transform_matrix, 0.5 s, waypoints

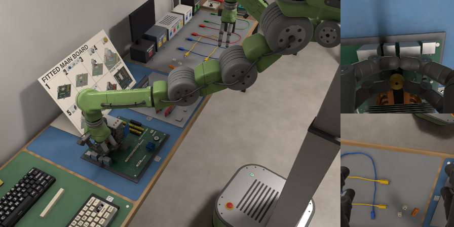R 479 -236 184, 0 0 -100, -34 94 0, 126, tips 18 -74 147, 18 74 147, -18 74 147, -18 -74 147. L 528 561 44, 2 0 -100, 99 11 2, 0, tips 18 9 130, 18 -4 130, -18 -16 130, -18 16 131. Base. Camera -146 958 930, 46 -56 -69, -78 -63 -2
right matrix: -0.939 -0.344 -0.002 0.479 -0.344 0.939 -0.004 -0.236 0.003 -0.003 -1.000 0.184; gripper: 0.126; thumb: 0.018 -0.074 0.147; index: 0.018 0.074 0.147; middle: -0.018 0.074 0.147; ring: -0.018 -0.074 0.147
left matrix: -0.114 0.993 0.015 0.528 0.994 0.114 0.005 0.561 0.003 0.016 -1.000 0.044; gripper: 0.000; thumb: 0.018 0.009 0.130; index: 0.018 -0.004 0.130; middle: -0.018 -0.016 0.130; ring: -0.018 0.016 0.131
base: 0.000 0.000 0.000

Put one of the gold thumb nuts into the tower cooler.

right matrix: -0.939 -0.344 -0.002 0.479 -0.344 0.939 -0.002 -0.236 0.003 -0.001 -1.000 0.184
left matrix: -0.114 0.993 0.015 0.528 0.993 0.114 0.006 0.561 0.004 0.016 -1.000 0.043; gripper: 0.030; thumb: 0.018 0.023 0.130; index: 0.018 -0.023 0.130; middle: -0.018 -0.022 0.130; ring: -0.018 0.022 0.131
